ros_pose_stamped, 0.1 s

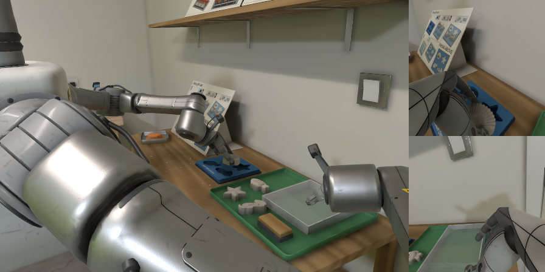R 620 -181 116, 13 73 -67, 99 -17 0, 31, tips 13 18 134, 16 83 136, 7 47 80, -11 44 72. L 670 234 72, 52 -31 -80, -52 -86 0, 31, tips 13 -18 134, 17 -82 135, 7 -49 67, -11 -46 60. Base. Camera 62 -565 480, 50 81 -31, 84 -54 -4
right_pose: {position: {x: 0.6197, y: -0.1813, z: 0.1156}, orientation: {x: -0.700, y: -0.588, z: -0.311, w: 0.261}}
right_gripper: {position: 0.0308}
right_thumb: {thumb_x: 0.0133, thumb_y: 0.0182, thumb_z: 0.1338}
right_index: {index_x: 0.0165, index_y: 0.0834, index_z: 0.1355}
right_middle: {middle_x: 0.0068, middle_y: 0.0470, middle_z: 0.0802}
right_ring: {ring_x: -0.0108, ring_y: 0.0435, ring_z: 0.0715}
left_pose: {position: {x: 0.6698, y: 0.2341, z: 0.0719}, orientation: {x: 0.913, y: -0.253, z: 0.308, w: 0.087}}
left_gripper: {position: 0.0310}
left_thumb: {thumb_x: 0.0133, thumb_y: -0.0180, thumb_z: 0.1337}
left_index: {index_x: 0.0172, index_y: -0.0816, index_z: 0.1354}
left_middle: {middle_x: 0.0068, middle_y: -0.0488, middle_z: 0.0674}
left_ring: {ring_x: -0.0110, ring_y: -0.0464, ring_z: 0.0604}
base: {forward: 0.0000, left: 0.0000, turn_left: 0.000}

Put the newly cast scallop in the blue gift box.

right_pose: {position: {x: 0.6200, y: -0.1780, z: 0.1166}, orientation: {x: -0.700, y: -0.588, z: -0.310, w: 0.260}}
right_gripper: {position: 0.0307}
right_thumb: {thumb_x: 0.0133, thumb_y: 0.0183, thumb_z: 0.1345}
right_index: {index_x: 0.0165, index_y: 0.0833, index_z: 0.1355}
right_middle: {middle_x: 0.0068, middle_y: 0.0470, middle_z: 0.0803}
right_ring: {ring_x: -0.0109, ring_y: 0.0435, ring_z: 0.0716}
left_pose: {position: {x: 0.6699, y: 0.2377, z: 0.0719}, orientation: {x: 0.913, y: -0.253, z: 0.307, w: 0.087}}
left_gripper: {position: 0.0162}
left_thumb: {thumb_x: 0.0243, thumb_y: -0.0530, thumb_z: 0.1247}
left_index: {index_x: 0.0201, index_y: -0.0466, index_z: 0.1244}
left_middle: {middle_x: 0.0068, middle_y: -0.0481, middle_z: 0.0676}
left_ring: {ring_x: -0.0110, ring_y: -0.0456, ring_z: 0.0611}
base: {forward: -0.0010, left: 0.0326, turn_left: -0.030}
